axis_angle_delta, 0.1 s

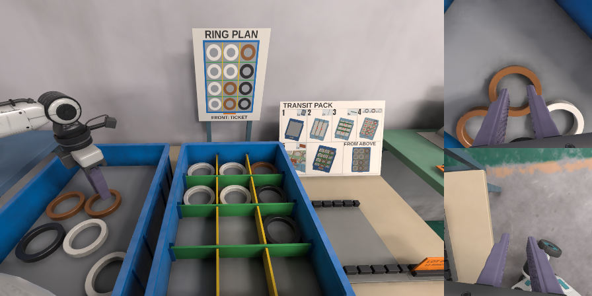R 370 -430 955, 0 0 -100, -96 -29 0, 28. L 334 529 855, 0 0 -100, -18 -98 0, 28. Base. Camera 148 41 1291, 72 38 -58, 47 -89 0

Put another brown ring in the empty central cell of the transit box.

right position: 0.0 0.0 0.0
left position: -0.6 0.9 -0.7; rotation: 0.98 -0.07 0.19 0.3
base: 0.0 0.0 0.0
